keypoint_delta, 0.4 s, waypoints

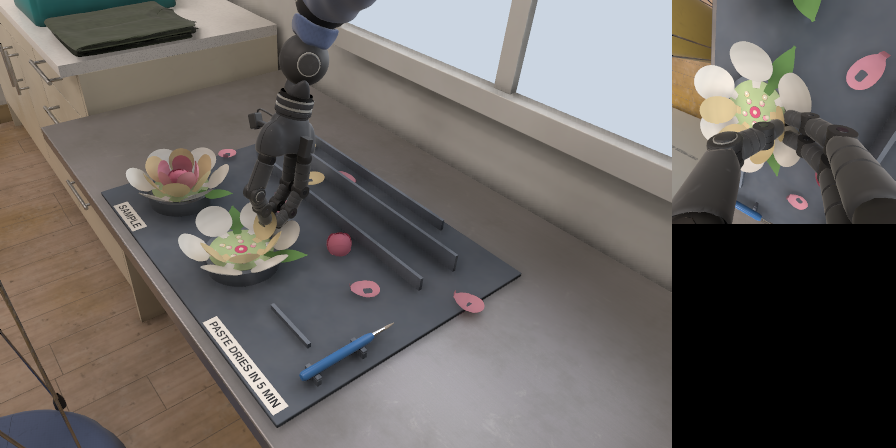R -97 555 775, -21 95 -21, 64 30 71, 0, tips 0 -11 177, 15 8 178, -15 8 178. Base. Camera 634, 2 60 80, 100 -3 0

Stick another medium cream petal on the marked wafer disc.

R500500500t500501500i500499500m500499500
